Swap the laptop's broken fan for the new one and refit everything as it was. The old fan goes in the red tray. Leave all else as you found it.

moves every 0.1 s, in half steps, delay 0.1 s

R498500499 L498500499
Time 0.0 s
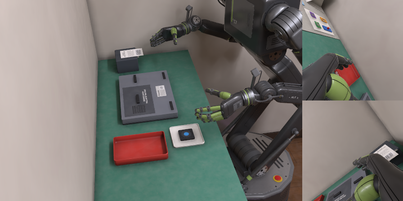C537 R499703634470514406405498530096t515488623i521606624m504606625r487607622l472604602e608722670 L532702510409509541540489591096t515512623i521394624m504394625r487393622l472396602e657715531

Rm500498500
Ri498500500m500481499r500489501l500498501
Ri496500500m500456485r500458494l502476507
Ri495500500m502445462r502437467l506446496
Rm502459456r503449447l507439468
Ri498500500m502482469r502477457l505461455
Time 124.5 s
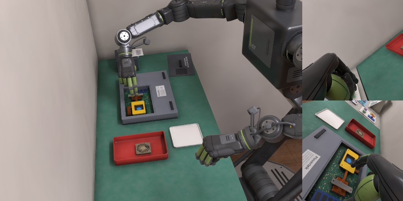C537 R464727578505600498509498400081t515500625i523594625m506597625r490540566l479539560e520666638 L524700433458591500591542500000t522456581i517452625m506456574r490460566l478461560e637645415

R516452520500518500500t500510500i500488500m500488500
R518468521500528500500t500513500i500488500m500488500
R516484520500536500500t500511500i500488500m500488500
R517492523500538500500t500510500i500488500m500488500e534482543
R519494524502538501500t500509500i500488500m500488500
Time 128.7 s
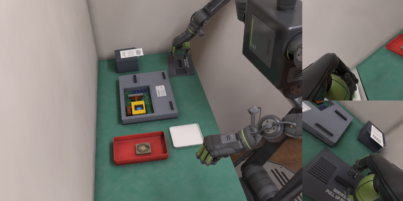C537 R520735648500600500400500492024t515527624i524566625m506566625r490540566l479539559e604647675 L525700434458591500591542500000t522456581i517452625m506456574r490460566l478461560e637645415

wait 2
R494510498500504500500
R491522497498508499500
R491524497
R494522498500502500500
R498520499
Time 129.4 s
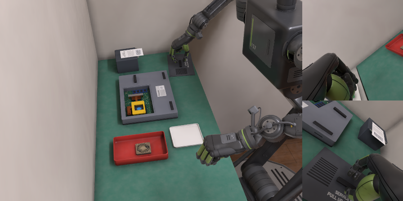C537 R519738648500600499400500496024t515527624i524566625m506566625r490540566l479539559e602650675 L525700434458591500591542500000t522456581i517452625m506456574r490460566l478461560e637645415

R500518500
R500510500
hold
Rt501501501
Rt502501501
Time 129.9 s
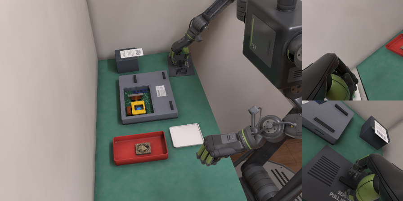C537 R518742648500600500400500496025t514527624i524566625m506566625r490540566l479539559e601652676 L525700433457590500590543500000t522456581i517452625m506456574r490460566l478461560e637645415

Rt502504500i500496500m500496500
Rt501505500
Rt501505500i500496500m500495500
Rt501505500i500496500m500495500
Rt501506500i500496500m500495500
Rt501507500i500495500m500495500
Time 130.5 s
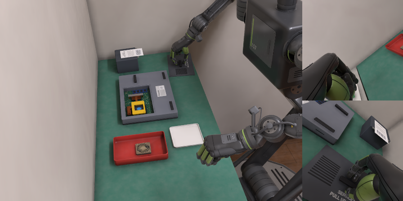C537 R519742648500600500400500496019t514528625i524562625m506561625r490540566l479539559e600652676 L525700433457590500590543500000t522456581i517452625m506456574r490460566l478461560e637645415

Rt501508499i500495500m500495500
Rt502509499i500495500m499500500
Rt502511499i500499500m500501500
hold
Rt502512498i500501499
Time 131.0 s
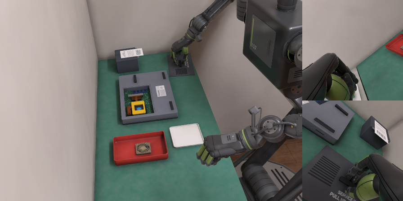C537 R519741648500600500400500496013t513529626i524557626m506558626r490540566l479539559e600652676 L525700433457590500590543500000t522456581i517452625m506456574r490460566l478461560e637645415

Ri499498499m500498499
Rt502516496i499494499m500495498r500500499l500500499
R497510503t503522493i498491497m499492496r500500497l501500497
Rt503525492i498489497m499491496
Rr500500497
R499508504r500500497l501500498
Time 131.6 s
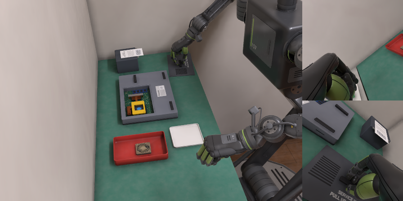C537 R519741647501600500400501496007t513534625i524556626m506556625r490540563l479539557e600652676 L525700433457590500590543500000t522456581i517452625m506456574r490460566l478461560e637645415

R499504504i498490496l500500498
R499500504t503522492r500500497l500500498
R497494503r500500497l500500498
R497488501
R500482500r500501498l500501498
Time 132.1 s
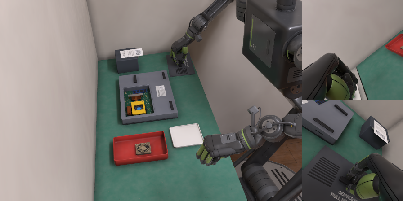C537 R518741648500600500400500496007t513535625i524556626m506557625r491540559l479539554e601652676 L525700434458591500591542500000t522456581i517452625m506456574r490460566l478461560e637645415

R502480501
R501486498
R499494497r499501499l500501499
hold
hold
R500482500r500501499l500501499
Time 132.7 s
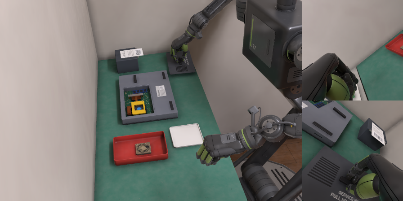C537 R518738648500600500400500496007t513535625i524556626m506557625r490541557l478541552e602650675 L525700434458591500591542500000t522456581i517452625m506456574r490460566l478461560e637645415

R499462497
R493440489e514476496
R485426476m500491496r500502499e508484496
R469432454
R456452432
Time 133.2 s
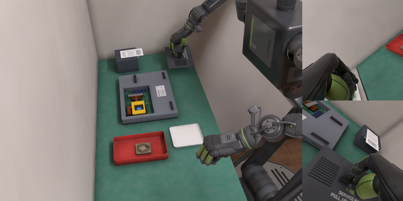C537 R517726646500600500400500496007t513535625i524556626m506557625r490542556l478542551e604645675 L525700434458591500591542500000t522456581i517452625m506456574r490460566l478461560e637645415

R443474419
R441490414500498500500
R440496411
R441498412499498502500
R443498413
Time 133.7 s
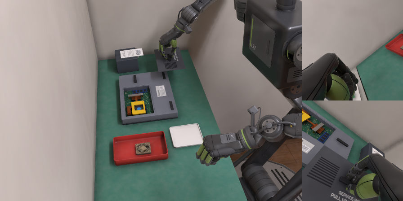C537 R503720625501600500400501495007t513535625i524556626m507557626r490543556l478542551e582651677 L525700434458591500591542500000t522456581i517452625m506456574r490460566l478461560e637645415

R446498412
R444496411500498500500
R444496411
R445498413499498502500e398508446
R445498413e406502442
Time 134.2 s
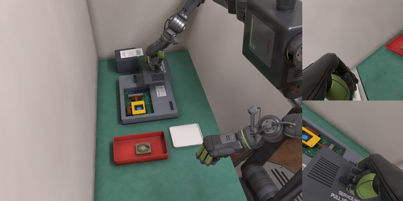C537 R488720601501600500400500493007t513535625i524556626m507557626r490543556l478542551e551655668 L525700434458591500591542500000t522456581i517452625m506456574r490460566l478461560e637645415

R445498413497498501500
R447498414
R448498417500498500500t504521493
R451502422
R462514438499498502500
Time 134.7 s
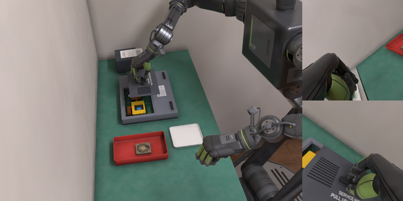C537 R473720578500600499400500492007t513535625i524556626m507557626r490543556l478542551e527656650 L524700433458591500591542500000t522456581i517452625m506456574r490460566l478461560e637645415

R474524457
R484534478e483514471
R493540489e488512479
R497538497
R500532500
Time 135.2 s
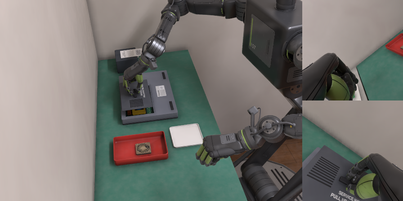C537 R466728567500600499400500491007t513535625i524556626m507557626r490543556l478542551e519660639 L525700433458591500591542500000t522456581i517452625m506456574r490460566l478461560e637645415

R501516503
hold
hold
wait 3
R503496503
hold
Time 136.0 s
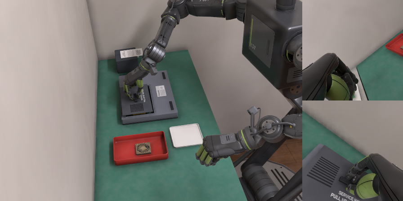C537 R466733566500600499400500491007t513535625i524556626m507557626r490543556l478542551e519662638 L525700433458591500591542500000t522456581i517452625m506456574r490460566l478461560e637645415

hold
hold
R506500502502502501500
R510502501504502501500
R512504502504502499500
R512504502504502499500t505521493m498490495
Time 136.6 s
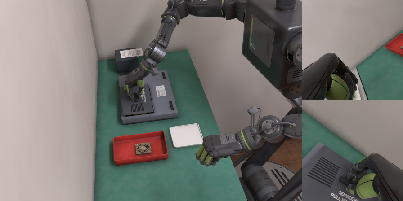C537 R467733567499600500400499492007t513535625i524556626m507557626r490543556l478542551e519662638 L525700433458591500591542500000t522456581i517452625m506456574r490460566l478461560e637645415

R508502503502502501500
R504502501
R501502503
R502504501
hold
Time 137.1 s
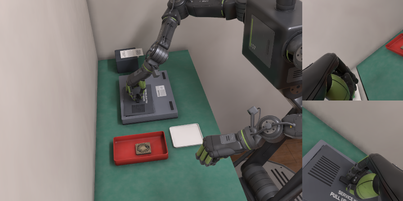C537 R468734567499600502400499493007t514535625i524556626m505557625r490543556l478542551e519663637 L525700433458591500591542500000t522456581i517452625m506456574r490460566l478461560e637645415

hold
R501500503
R501496503
R502494501
R502490501
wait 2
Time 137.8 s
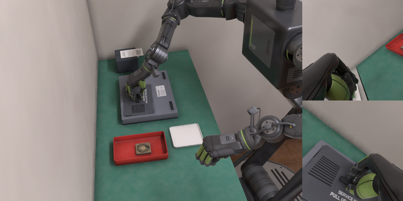C537 R468734567499600502400500493007t514535625i524556626m505557625r490543556l478542551e519663637 L524700433458591500591542500000t522456581i517452625m506456574r490460566l478461560e637645415

Rt503521493i498489496m500492496
hold
hold
R501498503498496499500
R501498503498494499500
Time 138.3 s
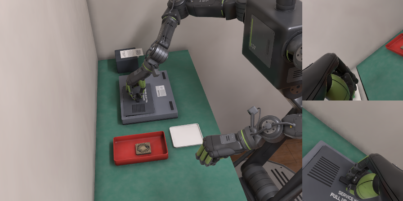C537 R468733567499600502400499493007t513535625i524556626m506557625r490543556l478542551e519663638 L525700433458591500591542500000t522456581i517452625m506456574r490460566l478461560e637645415

R501498503498492499500
R501498503496492499500
hold
hold
hold
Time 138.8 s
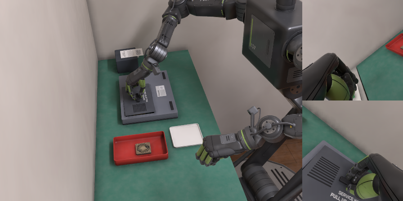C537 R468733567500600500401500487007t513535625i524556626m506557625r490543556l478542551e520662639 L525700433458591500591542500000t522456581i517452625m506456574r490460566l478461560e637645415

R502498501500504500500
R504500501502508501500
hold
R502500501500502500500
R500502500
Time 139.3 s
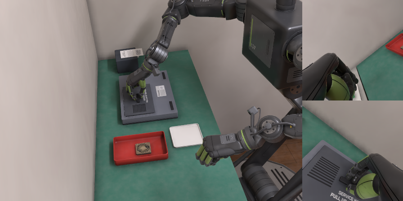C537 R469734567500600501400500491007t513535625i524556626m506557625r490543556l478542551e520663639 L525700433458591500591542500000t522456581i517452625m506456574r490460566l478461560e637645415

R502504501
hold
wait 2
R501508503t503520493i497488495m500491496
R501516503
R503524503
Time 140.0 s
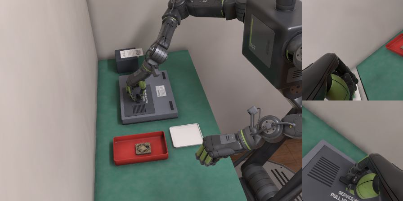C537 R468735567500600500400500491007t513535625i524556626m506557625r490543556l478542551e520663638 L525700433458591500591542500000t522456581i517452625m506456574r490460566l478461560e637645415

R503530503
R501532503t504522492i498491496
R503530503
R503524503
R503516503
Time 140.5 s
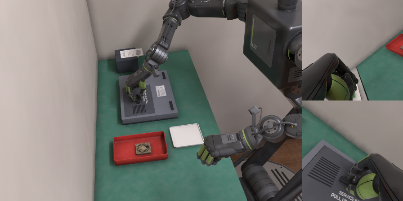C537 R468735567500600500400500491007t513535625i524556625m506557625r490543556l478542551e520664638 L525700433457590500590543500000t522456581i517452625m506456574r490460566l478461560e637645415

R501504503e498492499
R501496503e498490499
R504492501
hold
hold
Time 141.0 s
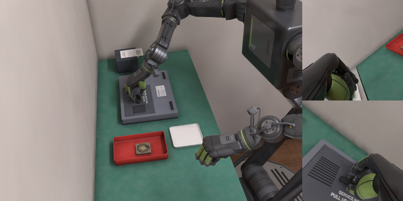C537 R468735567501600501400501491007t513535625i524557625m506557625r490543556l478542551e519663638 L524700433458591500591542500000t522456581i517452625m506456574r490460566l478461560e637645415

R502494501t502516495i498493498m499493497
Rt501505499i499497499m500498499
Rt500499500i500501500m500501500
Rt500497500i500503500m500503500
Rt500495500i500505500m500505500
Rt501484499i500515499m500515499r500498504l500498504
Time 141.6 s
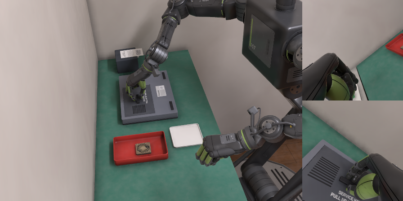C537 R468734567500600500400500491011t513534625i524559626m506559626r490543556l478542551e519663638 L525700433458591500591542500000t522456581i517452625m506456574r490460566l478461560e637645415

Rt502475499i500523500m500524500l500499503
Rt501475499i500526500m500525500r500498507l501498506
Ri500517500m500516500r500499504
Rt500493500r500500504l500500503
Rr500500502l500500502
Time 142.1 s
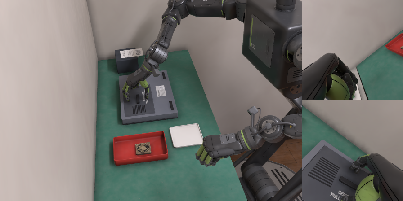C537 R468734567500600500400500491067t514506624i524587626m506588626r490541562l479540556e519663638 L525700433458591500591542500000t522456581i517452625m506456574r490460566l478461560e637645415

Rr500500502l500500502
Rr500500502l501499502
hold
R501496503r500499501
R501484503
R502466501
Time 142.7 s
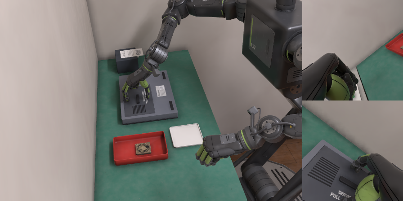C537 R469734567500600500400500491071t514504625i524589626m506589626r490540566l479539560e519663638 L525700433458591500591542500000t522456581i517452625m506456574r490460566l478461560e637645415

R506444502
R511430504499500502500
R525426507499500510500
R538430511497500520500
R549438513497500528500e523484531
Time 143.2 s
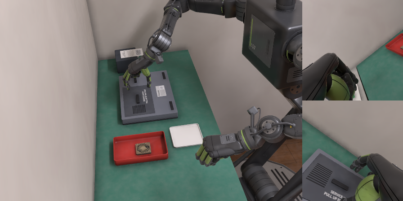C537 R472718568495600500401495491071t514504625i524589626m506589626r490540566l479539560e521657642 L525700433458591500591542500000t522456581i517452625m506456574r490460566l478461560e637645415

R557446513498500531500
R553454512499500527500
R547462512499500523500
R535472510498500518500
R523480506498500512500
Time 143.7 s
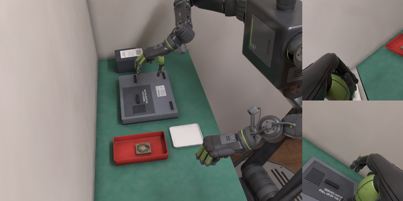C537 R484705571470595498405470491071t514504625i524589626m506589626r490540566l479539560e527655650 L525700433458591500591542500000t522456581i517452625m506456574r490460566l478461560e637645415

R511490504
hold
R501498503500500500500
hold
hold
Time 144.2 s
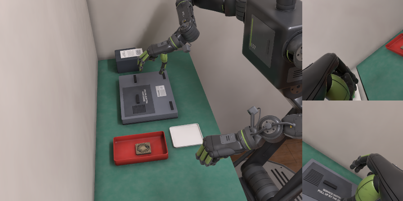C537 R486703571466594497406466492071t514504625i524589626m506589626r490540566l479539560e529656651 L525700433458591500591542500000t522456581i517452625m506456574r490460566l478461560e637645415

R502498501
hold
hold
hold
hold
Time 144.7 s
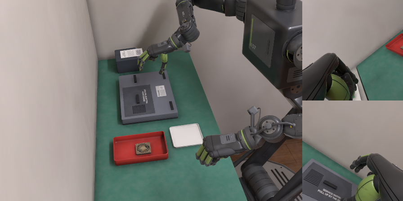C537 R486703571466594497406466492071t514504625i524589626m506589626r490540566l479539560e529656651 L525700433458591500591542500000t522456581i517452625m506456574r490460566l478461560e637645415

done
